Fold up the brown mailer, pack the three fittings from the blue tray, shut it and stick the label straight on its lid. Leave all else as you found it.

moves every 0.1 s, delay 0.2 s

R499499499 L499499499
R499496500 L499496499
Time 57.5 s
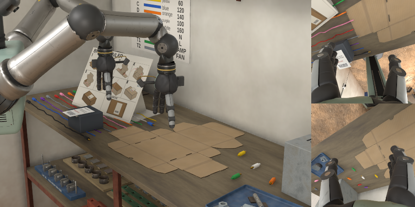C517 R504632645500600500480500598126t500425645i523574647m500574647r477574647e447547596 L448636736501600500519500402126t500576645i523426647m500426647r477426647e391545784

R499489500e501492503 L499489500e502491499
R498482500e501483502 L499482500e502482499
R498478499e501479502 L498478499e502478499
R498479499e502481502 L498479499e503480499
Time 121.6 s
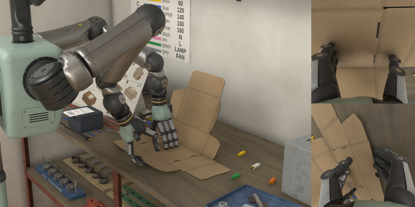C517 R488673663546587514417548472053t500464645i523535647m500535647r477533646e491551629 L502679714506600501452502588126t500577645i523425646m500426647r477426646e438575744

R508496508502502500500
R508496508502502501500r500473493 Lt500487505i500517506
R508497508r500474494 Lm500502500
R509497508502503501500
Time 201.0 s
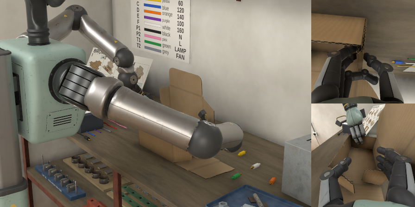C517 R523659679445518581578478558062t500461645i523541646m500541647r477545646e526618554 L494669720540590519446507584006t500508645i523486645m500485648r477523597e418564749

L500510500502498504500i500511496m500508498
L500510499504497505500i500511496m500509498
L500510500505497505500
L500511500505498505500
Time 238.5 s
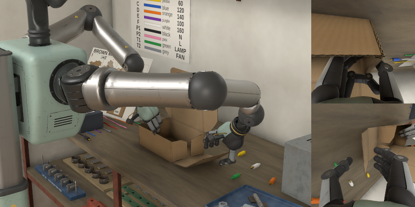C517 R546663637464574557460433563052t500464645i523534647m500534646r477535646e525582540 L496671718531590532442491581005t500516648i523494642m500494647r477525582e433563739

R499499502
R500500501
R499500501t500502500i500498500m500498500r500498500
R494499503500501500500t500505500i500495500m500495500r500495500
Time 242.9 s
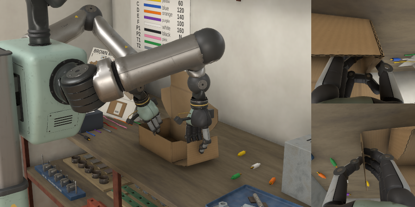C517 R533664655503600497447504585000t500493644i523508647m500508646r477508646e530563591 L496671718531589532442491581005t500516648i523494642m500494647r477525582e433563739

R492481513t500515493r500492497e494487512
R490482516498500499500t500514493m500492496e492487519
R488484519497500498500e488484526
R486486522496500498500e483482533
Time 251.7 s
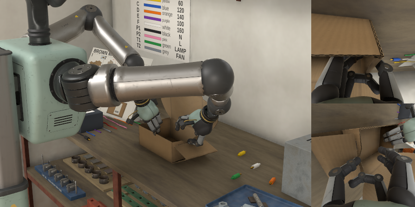C517 R524661673462572559461430560041t500485644i523544647m500544647r477478598e532578562 L496671718531590532442491581005t500516648i523494642m500494647r477524582e433563739

R501484490500507500500t500495504
R504481484500510500500t500497502
R508482480499511499500t500499499
R510483477498511499500t500503496
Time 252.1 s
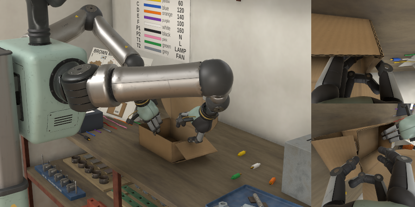C517 R525655669468572562467430564045t500481648i523544647m500544647r477478598e530577554 L496671718531589532442491581005t500516648i523494642m500494647r477525582e433563739

R513484475498510499500t500503494
R516488471496509499500t500505494
R518494468494508498500t500502499e488495478
R518503470492505498500t500500502
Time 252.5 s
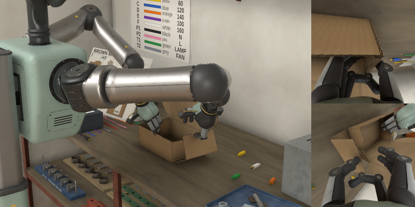C517 R530649659478574564476432569042t500484644i523544647m500544647r477478598e526577543 L496671718531590532442491581005t500516648i523494642m500494647r477525582e433563739

R516509475492502498500
R510508486t500499502
R502503496498500499500
R499500500
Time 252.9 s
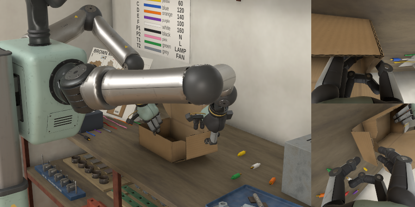C517 R538651647484580558479440577042t500484644i523544647m500544647r477478598e522576536 L496671718531590532442491581005t500516648i523494642m500494647r477525582e433563739

hold
R500503501501498501500
R505516499507492503500
R509530497513487506500
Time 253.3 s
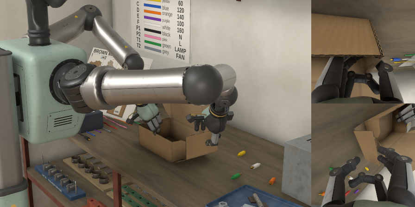C517 R538652646484580557478440577042t500484645i523544647m500544647r477478598e522576536 L496671718531590532442491581005t500516648i523494642m500494647r477525582e433563739

R508536498516487507500
R504536501517490507500
R497531507516495507500
R492525512514499506500
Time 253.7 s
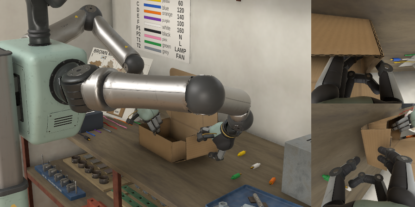C517 R541665646466564569472423558042t500484645i523544647m500544647r477478598e524585538 L496671718531590532442491581005t500516648i523494642m500494647r477525582e433563739

R488515517511500505500
R487506519507500503500
R487501519504500502500
R488499518
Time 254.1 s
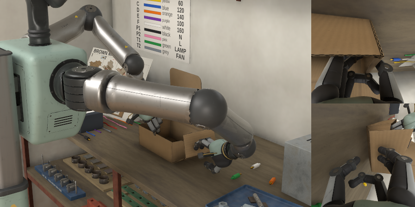C517 R537672651460550577477413544042t500484645i523544647m500544647r477478598e525592540 L496671718531590532442491581005t500516648i523494642m500494647r477524582e433563739

R490497516501500500500
R491495513i500499500
R493492511500499500500i500498500
R494491509i500497500
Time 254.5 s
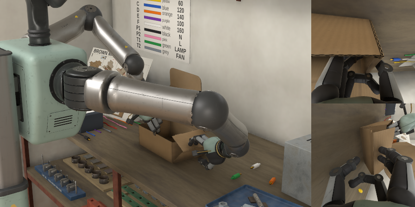C517 R533671658459547578478412541043t500484645i523545647m500544646r477478598e527594544 L496671718531590532442491581005t500516648i523494642m500494647r477525582e433563739

R497494506i500497500
Ri500497500
Ri500499500
hold
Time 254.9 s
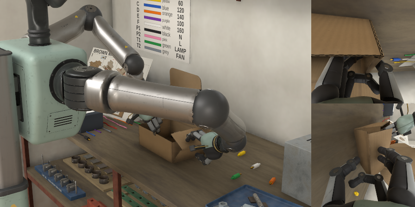C517 R531669661458547578478412541043t500484645i523543646m500544647r477478598e527594545 L496671718531590532442491581005t500516648i523494642m500494647r477525582e433563739

Ri500502500
Ri500503501
R498496504500499500500i500504501
R495490508499498500500i500504501
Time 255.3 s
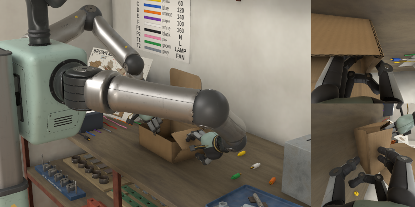C517 R531669661458547578478412541043t500484645i523544647m500544647r477478598e527594545 L496671718531590532442491581005t500516648i523494642m500494647r477525582e433563739

R492486512498497499500i500501500
R491486514497497498500i500498499
R491487515495497497500i500497499
R491489516494497496500
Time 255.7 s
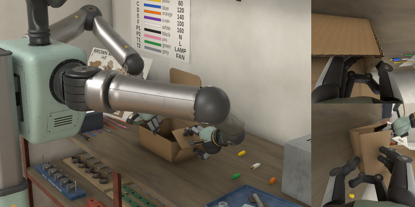C517 R529664665456549575475413542043t500484645i523547647m500544647r477478598e528591547 L496671718531590532442491581005t500516648i523494642m500494647r477525582e433563739

R491491516492497495500t500500499
R491494515491498494500t500501499
R492498512489499493500t500502498
R494501509488499492500
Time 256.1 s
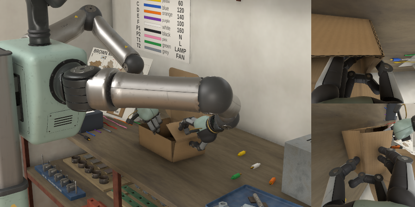C517 R525660671457560567468420551044t500483645i523545646m500544647r477478598e531586554 L496671718531590532442491581005t500516648i523494642m500494647r477525582e433563739

R497502505490499493500t500503499
Rt500503500
Rt500503501
Rt500501502
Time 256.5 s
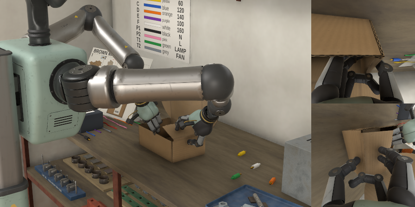C517 R524661673462572558460430560042t500485644i523545646m500544647r477478598e532581561 L496671718531590532442491581005t500516648i523494642m500494647r477525582e433563739

Rt500500502
R498502503496501497500t500498502
R496506504489502493500t500497501e502484522
R496510504489502493500t500497499
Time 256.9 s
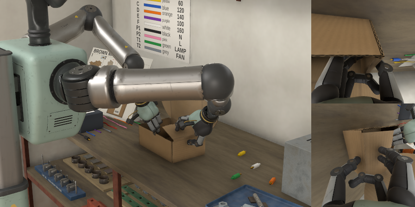C517 R524662673464574557460432562042t500485646i523545646m500544647r477478598e532580562 L496671718531590532442491581005t500516648i523494642m500494647r477525582e433563739

R498512503t500497498
R499514500t500499496
R500513500t500500496i500499501
R499509501498500497500t500501499
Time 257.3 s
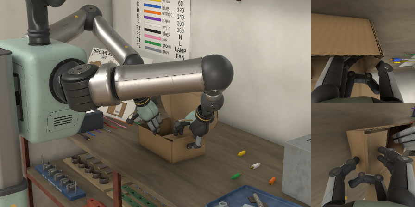C517 R524667673469581550457441569045t500482645i523545646m500545647r477478598e533578568 L496671718531590532442491581005t500516648i523494642m500494647r477525582e433563739

R497503502494500491500t500501501m500499500
R496499503493501486500t500501502i500497500m500498500
R495498503495501483500m500497501
R495497502497501482500
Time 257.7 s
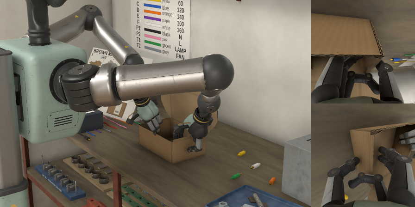C517 R524668673479586546452450572044t500483644i523545647m500544647r477478596e533575571 L496671718531589532442491581005t500516648i523494642m500494647r477525582e433563739

R495495501497502482500
R496495501498502482500i500500499m500501500e497483518
R497495501499503482500m500502499e497485518
R497495500499503484500t500502500e497489519
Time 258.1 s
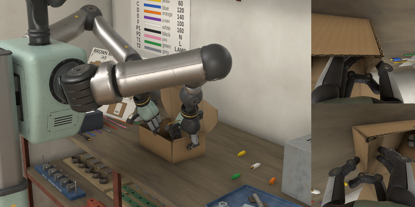C517 R523667674500590543444465575042t500483645i523544647m500542647r477478597e533571575 L496671718531590532442491581005t500516648i523494642m500494647r477525582e433563739

R498497500499503487500e497491518
R499498500500502491500t500504501i500499501
hold
Ri500498502
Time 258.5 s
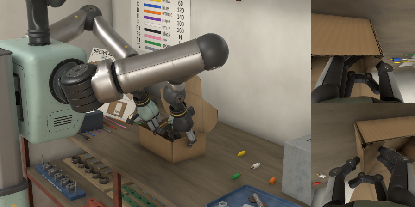C517 R522665673522588541441479578042t500484645i523545646m500544646r477478597e531565583 L496671718531590532442491581005t500516648i523494642m500494647r477525582e433563739

Rt500502499i500496502
Rt500501498i500495501
Rt500500497i500494500
hold
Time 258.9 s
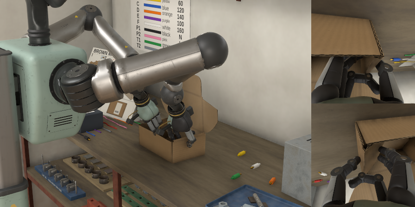C517 R522665673523588541441479578041t500485646i523545648m500544646r477478597e531565583 L496671718531590532442491581005t500516648i523494642m500494647r477525582e433563739

R500501501
hold
R499501500499500499500
R499500500
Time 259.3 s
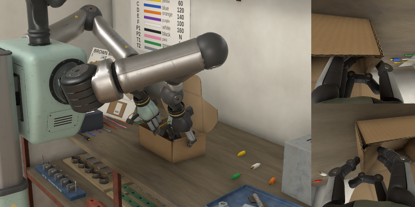C517 R522666673523588541441479578042t500484644i523542648m500544646r477478597e531565583 L496671718531590532442491581005t500516648i523494642m500494647r477525582e433563739

hold
Rt500510500i500490499m500488500
R500500501500500500500t500514500i500484499m500488501
Rt500513500i500486500m500489502
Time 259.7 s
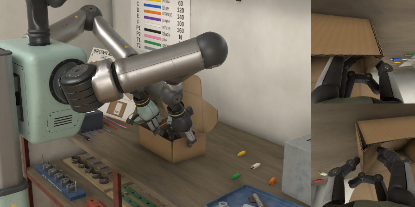C517 R522666673524588541441480578040t500485644i523541647m500542647r477478597e531565584 L496671718531590532442491581005t500516648i523494642m500494647r477525582e433563739

Ri501491500m500490501
Ri501496500m500489501
Ri502497500m500488500
Rt500507497i502498500m500488499
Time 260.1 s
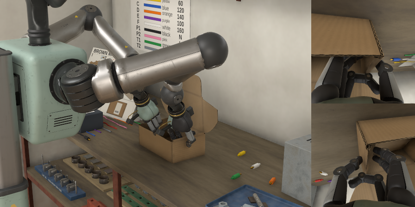C517 R523666672524588541441480578019t500491646i523532648m500528648r477478597e531565584 L496671718531590532442491581005t500516648i523494642m500494647r477525582e433563739

Ri502498500m500486498
hold
Rm500490498
Rm500491498
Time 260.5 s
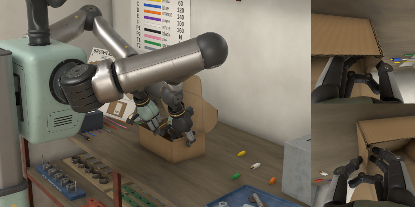C517 R523666673524588541441480578013t500491646i523530648m500522649r477478597e531565584 L496671718531590532442491581005t500516648i523494642m500494647r477525582e433563739

hold
Rm500492498
hold
R499504503
R499507503500499500500
R499508502499499500500
R499510503498500500500
R498512503498501499500
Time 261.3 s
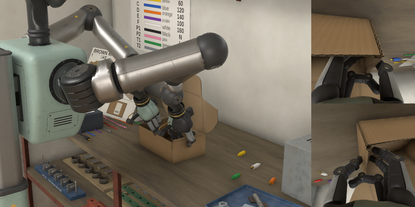C517 R523666673524588541440480578013t500491646i523530648m500522649r477478597e531566584 L496671718531589532442491581005t500516648i523494642m500494647r477524582e433563739

R498511502497501499500
R498510502496502498500m500490498
R497509503494502497500m500489498
R497510503493503496500m500490498
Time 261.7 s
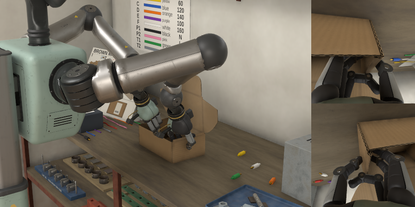C517 R523668673526589538441483579015t500491646i523530648m500524649r477478597e531566588 L496671718531590532442491581005t500516648i523494642m500494647r477524582e433563739

R497510503493503497500r500501503
R498509502495502498500
hold
R498509501
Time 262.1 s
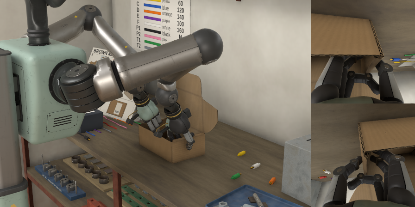C517 R523669673532590530444492582015t500491646i523530648m500523649r477477594e529564597 L496671718531590532442491581005t500516648i523494642m500494647r477525582e433563739

hold
R498509501498500500500
R498510502496501499500r500502506
R498510502494503498500
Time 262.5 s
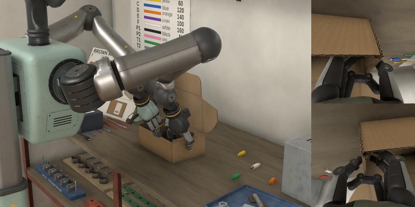C517 R523669673533590529444493583014t500491646i523530648m500523649r477477594e529564598 L496671718531590532442491581005t500516648i523494642m500494647r477525582e433563739

R497511502494503497500
R497512502494503497500r500503506
R497512502494502498500r500503506
R497513502495502498500
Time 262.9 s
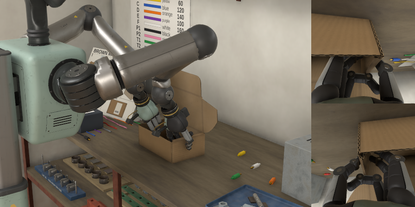C517 R523669673538590522448501585012t500491646i523530648m500521648r477476592e526563606 L495671718531590532442491581005t500516648i523494642m500494647r477524582e433563739

R497513502496502499500
R497514501496501500500r500502506
R498514501
R498515501m500495499r500502506
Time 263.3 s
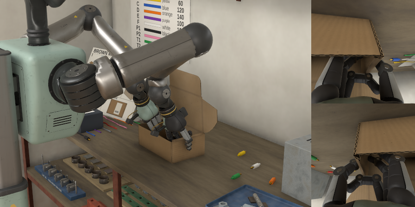C517 R522670674541590516450507586009t500490646i523530648m500517648r477475589e524563612 L495671718531590532442491581005t500516648i523494642m500494647r477525582e433563739

R498514500m500493498r500502506
Rm500492498r500502506
Rm500492498
Rm500492498r500502506
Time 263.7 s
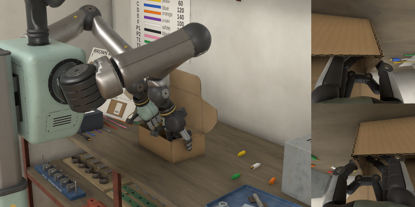C517 R522670674541590515450508586006t500489646i523530648m500513647r477476587e524563613 L495671718531590532442491581005t500516648i523494642m500494647r477525582e433563739

hold
Rr500502506
R499512499500500501500
hold
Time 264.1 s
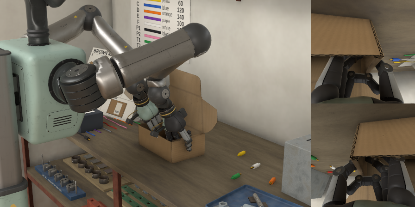C517 R522671674541590515450508586005t500488647i523530648m500511647r477476586e524563613 L495671718531590532442491581005t500516648i523494642m500494647r477525582e433563739

R498510499r500502506 L499510499
R498506500e499501503 L499507499
R498504501 L499505499
R498504500 L499505499
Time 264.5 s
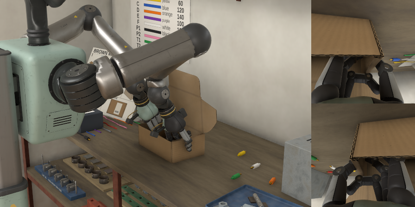C517 R522671674541590515450508586005t500488647i523530648m500511647r477477587e523563613 L495671718531590532442491581005t500516648i523494642m500494647r477524583e433563739

hold
hold
B499498500
B494490500
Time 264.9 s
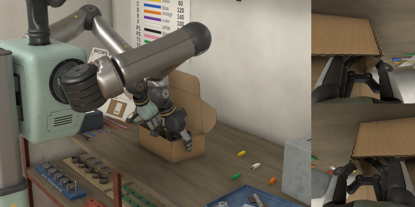C517 R522670674541590515450508586005t500489647i523530648m500511647r477477587e523562613 L495671718531590532442491581005t500516648i523494642m500494648r477524583e433563739

L499505497 B487476500
B480464500
B477457500
B477459500
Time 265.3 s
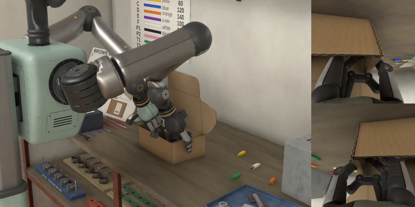C517 R523670666541590515450509586005t500489646i523530648m500512647r477477587e525562603 L496671710531590531442492581005t500517648i523494642m500494647r477525583e434563729

Rr500502505 Lm500507497 B482467500
B490482500
Rr500502505
hold
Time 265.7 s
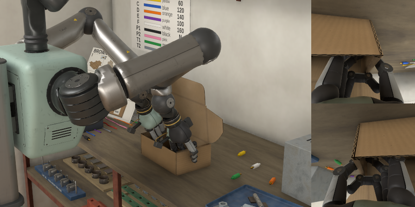C517 R525670647541590516450507586005t500489646i523530648m500512648r477478588e527563587 L498671691530590532442491581005t500517648i523494642m500494647r477525584e435563713

hold
hold
hold
hold
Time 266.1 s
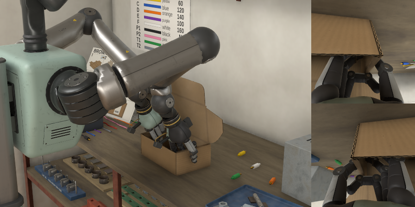C517 R525670648541590515450508586005t500489647i523530648m500512647r477478587e527562587 L498671693531590532442491581005t500516648i523494642m500494648r477525584e435563713

Rt500495500i500501499m500503500
Rt500496499
Rt500496499m500503500
Rt500496498m500503499
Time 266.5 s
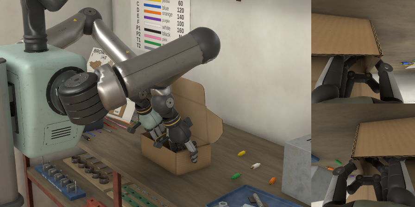C517 R525670649541590516450508586009t500486646i523530647m500513647r477478587e526562587 L498671693531590532442491581005t500516648i523494642m500494648r477525584e435563713

Rt500494500m500503500
Rt500492501m500504500
Rt500492501m500505500
Rm500505501
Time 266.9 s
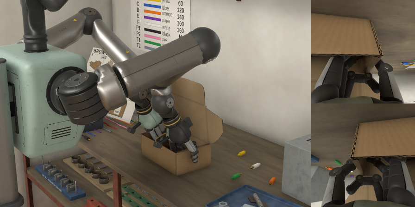C517 R525670649541590516450508586016t500482645i523531647m500516647r477478587e527562587 L498671693531590532442491581005t500516648i523494642m500494648r477525584e435563713

Rm500505501
Rt500499500m500506500
Rm500505500
Rm500505500
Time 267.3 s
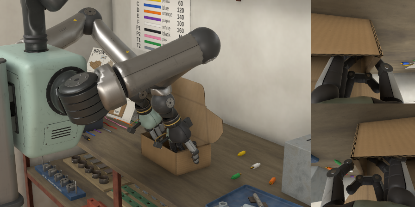C517 R525670649541590516450508586029t500476646i523531647m500523648r477478587e527562587 L498671693531590532442491581005t500516648i523494642m500494648r477525584e435563713

R499504500m500506500 Lt500502499i500490502m500490500
Lt500514499i500490501m500492499
Rm500503500 Li500491500m500492499
Li500489500m500490500
